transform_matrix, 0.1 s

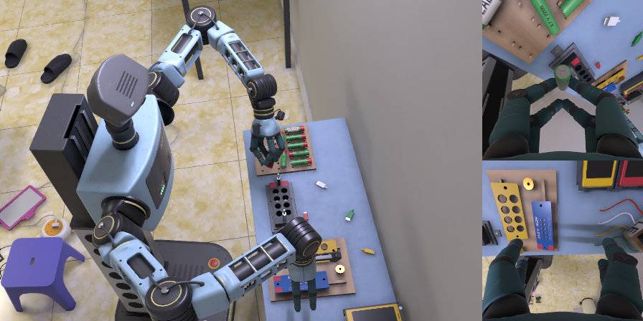R 502 -247 154, 0 0 -100, 19 -98 0, 112, tips 19 -66 131, 19 66 131, -19 66 131, -19 -66 131. L 385 154 113, 8 -50 -86, 85 -42 32, 12, tips 19 14 130, 19 -14 130, -19 -5 130, -19 5 130. Base. Camera 531 -813 1411, -14 59 -80, 99 11 -9
right matrix: 0.982 0.187 0.000 0.502 0.187 -0.982 0.000 -0.247 0.000 0.000 -1.000 0.154; gripper: 0.112; thumb: 0.019 -0.066 0.131; index: 0.019 0.066 0.131; middle: -0.019 0.066 0.131; ring: -0.019 -0.066 0.131
left matrix: 0.526 0.847 0.078 0.385 0.753 -0.422 -0.505 0.154 -0.394 0.325 -0.860 0.113; gripper: 0.012; thumb: 0.019 0.014 0.130; index: 0.019 -0.014 0.130; middle: -0.019 -0.005 0.130; ring: -0.019 0.005 0.130
base: 0.000 0.000 0.000

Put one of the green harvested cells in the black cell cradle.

right matrix: 0.982 0.187 0.000 0.502 0.187 -0.982 0.002 -0.247 0.001 -0.002 -1.000 0.154
left matrix: 0.718 0.671 0.186 0.388 0.690 -0.649 -0.322 0.111 -0.096 0.359 -0.928 0.129; gripper: 0.000; thumb: 0.019 -0.001 0.124; index: 0.019 0.010 0.118; middle: -0.019 0.017 0.117; ring: -0.019 -0.017 0.117
